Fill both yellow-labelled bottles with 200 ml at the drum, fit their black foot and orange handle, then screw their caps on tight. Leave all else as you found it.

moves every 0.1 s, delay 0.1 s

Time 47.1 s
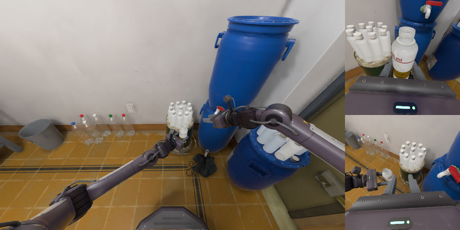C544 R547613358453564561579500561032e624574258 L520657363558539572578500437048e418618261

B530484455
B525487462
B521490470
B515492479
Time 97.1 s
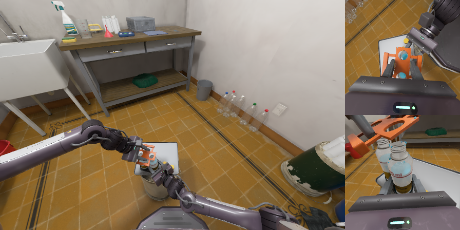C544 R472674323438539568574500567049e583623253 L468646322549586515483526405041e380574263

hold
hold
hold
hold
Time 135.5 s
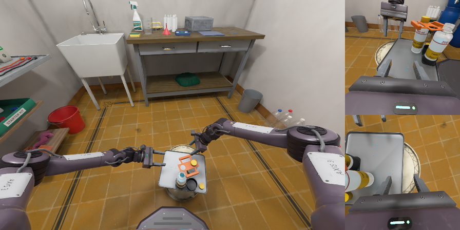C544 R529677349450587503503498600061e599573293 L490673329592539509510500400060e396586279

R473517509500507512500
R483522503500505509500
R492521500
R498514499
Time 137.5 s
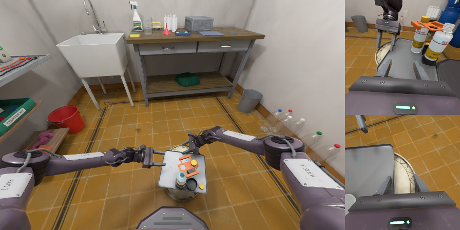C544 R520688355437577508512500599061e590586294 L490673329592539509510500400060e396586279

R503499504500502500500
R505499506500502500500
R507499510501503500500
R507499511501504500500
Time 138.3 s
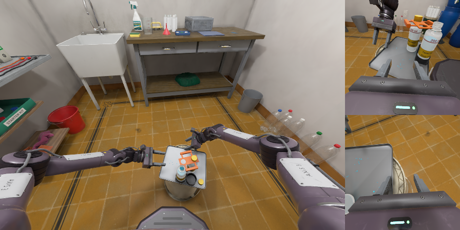C544 R525688364438577513521500598061e587587295 L490673329592539509510500400060e396586279

R511499514501505500500
R509499513501504500500
R509499512500504500500
R509499511500504500500
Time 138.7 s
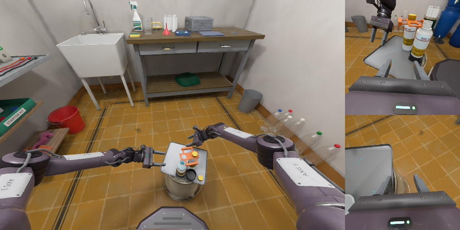C544 R529688370439577518528500596061e585587295 L490673329592539509510500400060e396586279

R507499509500503500500
R505499507500503500500
R504499505
R503499503501501500500
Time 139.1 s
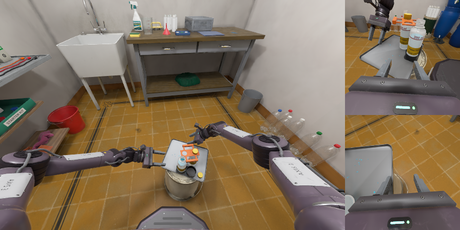C544 R532688374440577520533500595061e582588296 L490673329592539509510500400060e396586279

R502499501501501500500
hold
R500499499
hold
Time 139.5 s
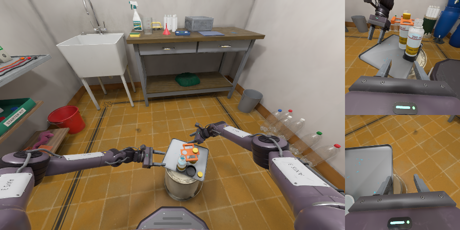C544 R533688375440577522533500594061e582588296 L490673329592539509510500400060e396586279

hold
hold
hold
R499499499
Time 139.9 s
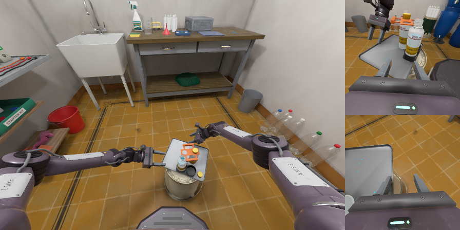C544 R533688375440577522533500594061e582588296 L490673329592539509510500400060e396586279

hold
hold
hold
R500495497 L500488499
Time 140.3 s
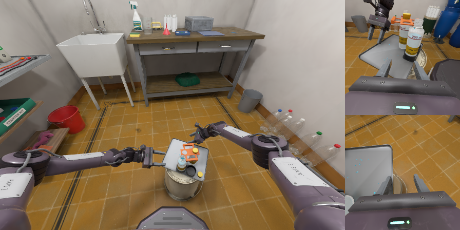C544 R533688375440577522533500594061e581588296 L490673329592539509510500400060e396586279

R499490495 L501477499500499500500
R501483495 L502473501500495503500
R506480494500500501500 L504474503499490506500
R520482488502502504500 L509473506497481511500
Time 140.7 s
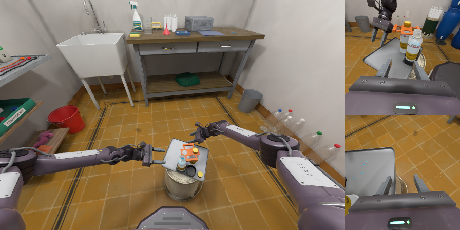C544 R533683374440577522534499594061e587586295 L491664330590542514515500401060e392581277

R533486480504504507500 L513472508495473515500
R540489476504505509500 L516469509493469517500
R540492475504504509500 L517471508490468517500
R535495474504504509500 L515474508489470515500
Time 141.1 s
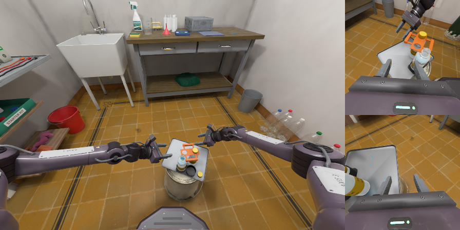C544 R547677366434569529539499592061e605583285 L497651333566563541554499416060e388575275

R529495474504504508500 L513477507490473513500
R520495472504503507500 L513477505489474511481e546491543
R507495467504503507500 L514477504488474509500e557490544
R497494464503504507500 L514477504487473508500
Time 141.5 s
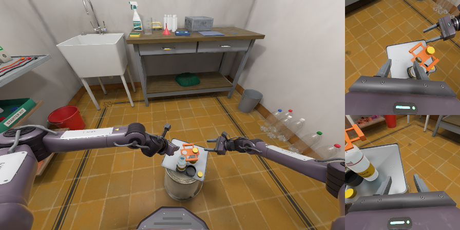C544 R558675354428559537544498590061e617582271 L503640336535580550583499444060e401571290

R488494461504504508500 L518478498484471507500e575480535
R480494458505504509500 L524480490482468506500e584460528
R476495457504505509500 L528488480480465505500e581451518
R476495460504505508500e503501489 L528497473480465503500e569457505
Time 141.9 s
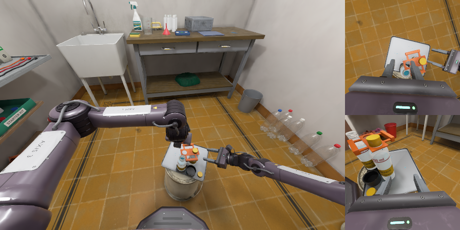C544 R552673336424548545551499586061e624582257 L513632334507592538599499486041e432561306

R478499473503503506500e501507490 L528503469480466499500e554470497
R481503488502501503500 L528506468481466496500e541480494
R488503496 L525505473484472495500e526488495
L519504479488479495500e514494497
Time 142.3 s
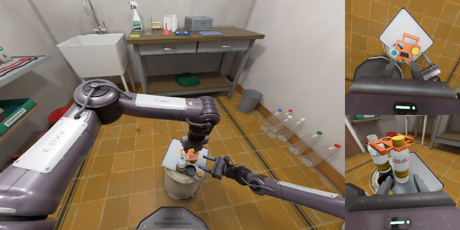C544 R543673326423540550554499584061e625584253 L525633321496600509593500537041e456546306

R499500500500500500500 L511502487493487496500e507496498
hold
hold
hold
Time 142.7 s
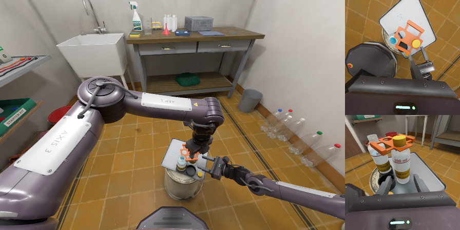C544 R543673326423540550554500584061e624584253 L529634317500600500586500551041e460544305

hold
hold
hold
hold
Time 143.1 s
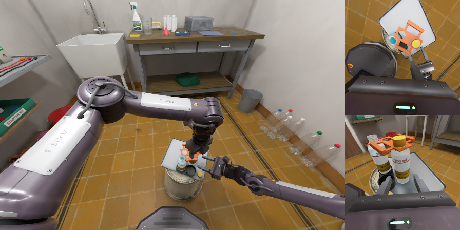C544 R543673326423540550554500584061e624584253 L529634317500600500586500551041e460544305

hold
R492501504
R483504509
R478504514500500501500
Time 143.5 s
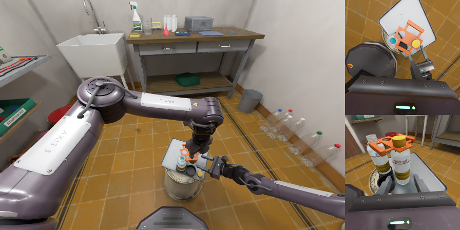C544 R541674328423540550554499584061e624585254 L529634317500600500586500551041e460544306

R476503515
R481502511
R489500506
R496499503 L499499499
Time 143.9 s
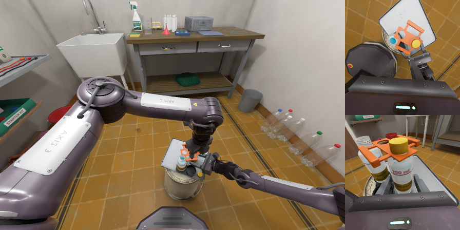C544 R532676333423539550554500584061e619591258 L529634317500600500586500551041e460544305

R498499501
hold
R499499499500500500485
hold
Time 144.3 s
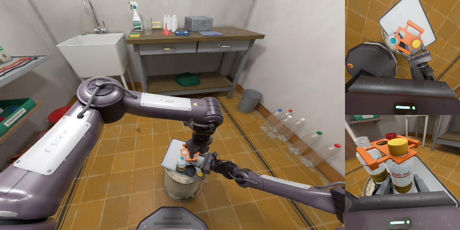C544 R531676334423539550554500584061e619591259 L529634317500600500586500551041e460544305

hold
hold
hold
L499500499
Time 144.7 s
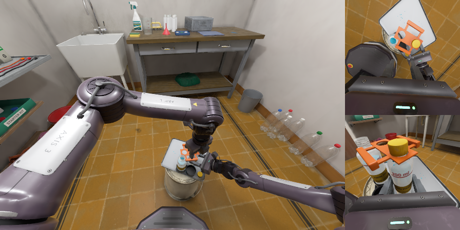C544 R531676334423539550554500584049e619591259 L529634317500600500586500551041e460544305

hold
hold
hold
R499497500
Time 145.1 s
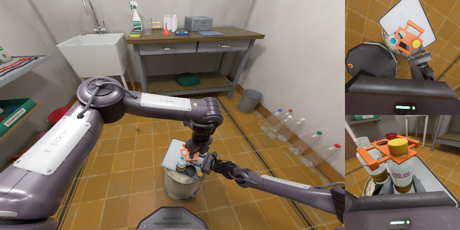C544 R531676334423539550554500584049e619591259 L529634317500600500586500551041e460544305

R499494501
R499488503
R499484503
R499481501501500500500
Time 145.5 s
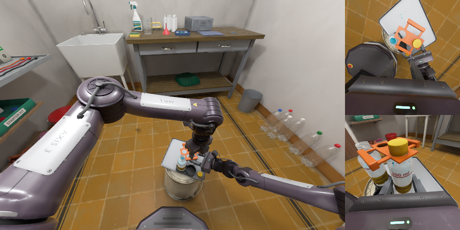C544 R531672335423540550554500584049e619590259 L529634317500600500586500551041e459544305

R499480498501501500500
R498483492500506500500
R496487486500511500500
R495492483501514500500
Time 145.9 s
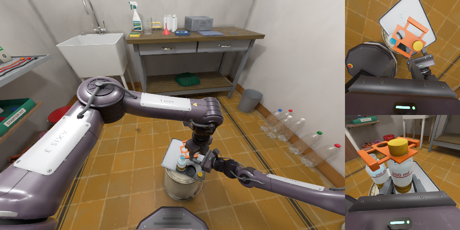C544 R531665332426540555559500580049e622586256 L529634317500600500586500551041e459544305

R495497481501515500500
R496499480500516501500
R495499480500516501500
R496499482501515500500
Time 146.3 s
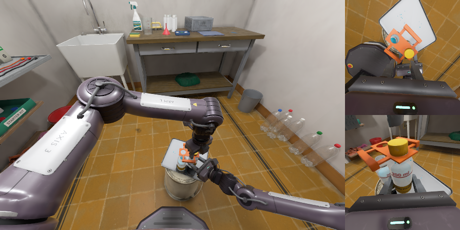C544 R529664324441539570577500564049e623589251 L529634317500600500586500551041e459544305

R496499484501512500500
R498499490500507500500
hold
hold
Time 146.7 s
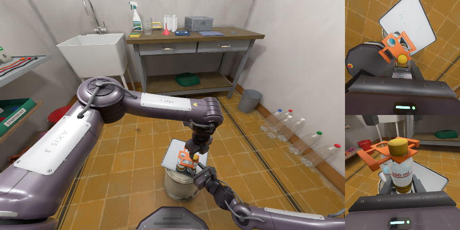C544 R528664319452539579585500552049e621594248 L529634317500600500586500551041e460544306

hold
hold
R499501500500501500500
R499504500
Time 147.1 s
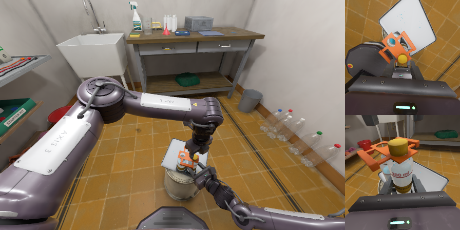C544 R528664319452539579585500552049e621594248 L529634317500600500586500551041e460544306

R499506499501501500500
R500506499501501500500
R500505499500501500500
R500504500
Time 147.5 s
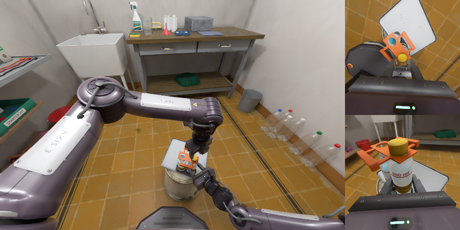C544 R528667319454539579586500551049e619597248 L529634317500600500586500551041e460544305

R499503500
R499501499
R499500499
hold
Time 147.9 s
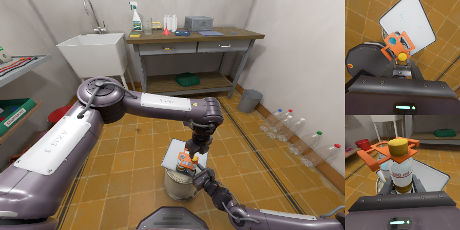C544 R528669319454539579586500550049e618598248 L529634317500600500586500551041e460544305

hold
hold
R500499499
R500501499
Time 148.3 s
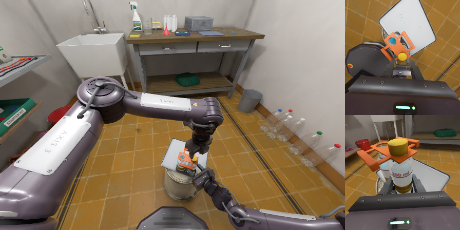C544 R528669319454539579586500550049e618598248 L529634317500600500586500551041e460544305

R500503499
R499503499
R500505499
R500504500
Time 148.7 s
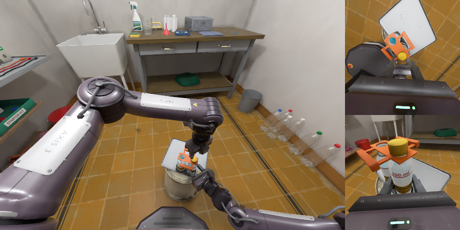C544 R528671319454539579586500550049e618598248 L529634317500600500586500551041e460544306

R499504500500499500500
R499505499
R500507499
R500508498
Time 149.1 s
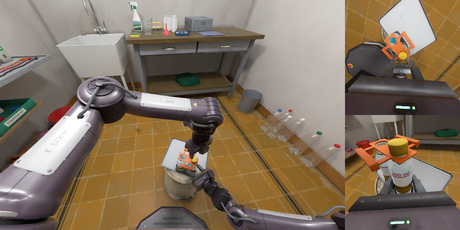C544 R528672320453538580586501551049e617599248 L529634317500600500586500551041e460544306

R500499499500500499500
R499497499499500498500
hold
hold
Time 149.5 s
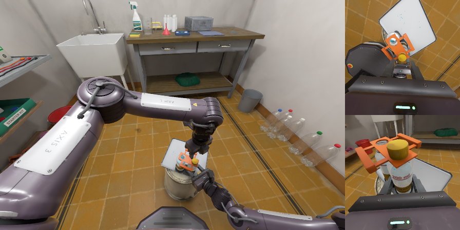C544 R528672319453539579586500551049e617599248 L529634317500600500586500551041e460544305

hold
hold
R500497499500500499500
R500496499
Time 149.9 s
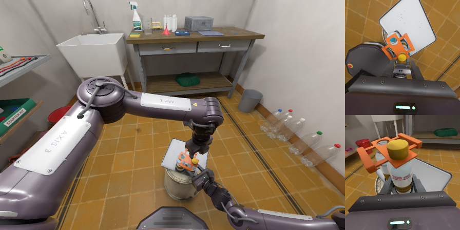C544 R528672319453539579586500551049e617599248 L529634317500600500586500551041e460544305

R500495500
R499494500499500500500
R499494500498500499500
R499495500498500498500
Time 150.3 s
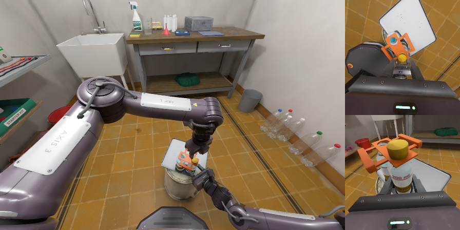C544 R528670319454541579586500551049e618598248 L529634317500600500586500551041e460544305

R499496501498500498500
R499497501498500499500
hold
hold
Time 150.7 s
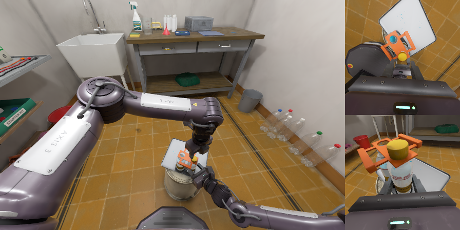C544 R528669320454544577586500551049e619596248 L529634317500600500586500551041e460544305

hold
R499499499499498499500
R499499500499495498500
R499499501498493497500
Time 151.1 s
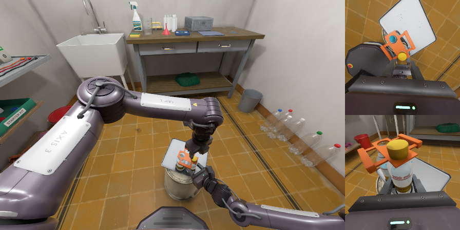C544 R527669320453546576585499553049e619596249 L529634317500600500586500551041e460544306

R499499501497493497500
R498499500498494498500
R499499500498494498500
hold
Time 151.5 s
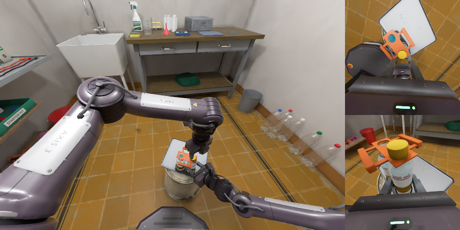C544 R527669320448550569579498561049e621592250 L529634317500600500586500551041e460544305

hold
R499499499
hold
hold
